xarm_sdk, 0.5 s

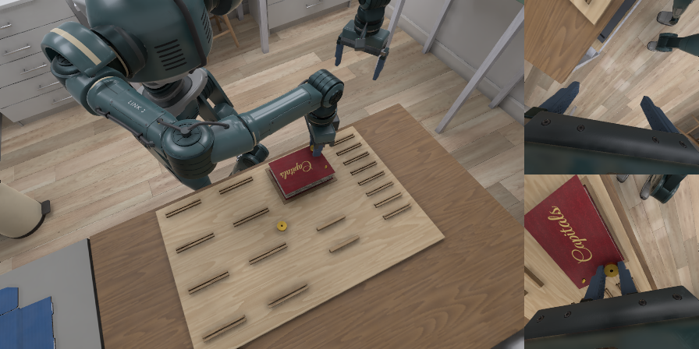R 480 24 66, 0 -1 -100, -68 73 -1, 23. L 461 300 120, 1 0 -100, -100 4 -1, 110. Base. Camera 648 -397 700, -33 37 -86, 83 56 -8
right.set_servo_cartesian([479.8, 23.7, 65.9, -179.6, -0.6, -136.9])
right.set_gripper_position(179)
left.set_servo_cartesian([461.0, 300.3, 120.1, -179.6, -0.1, -92.1])
left.set_gripper_position(850)
base.move(0.0, 0.0, 0.0)

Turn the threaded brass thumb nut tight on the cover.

right.set_servo_cartesian([479.8, 23.7, 65.9, -179.2, 0.1, -204.3])
right.set_gripper_position(109)
left.set_servo_cartesian([460.9, 300.1, 120.2, -179.6, -0.1, -92.1])
base.move(0.1, 0.0, 0.0)
